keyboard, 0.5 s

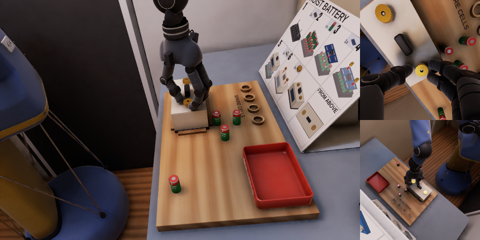R -39 392 558, 0 100 -1, 82 0 -57, 29, tips 0 -26 176, 15 26 178, -15 26 178. Base. Camera 515, -9 64 76, 99 15 0

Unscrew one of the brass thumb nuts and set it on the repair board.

> d2 r6 e46
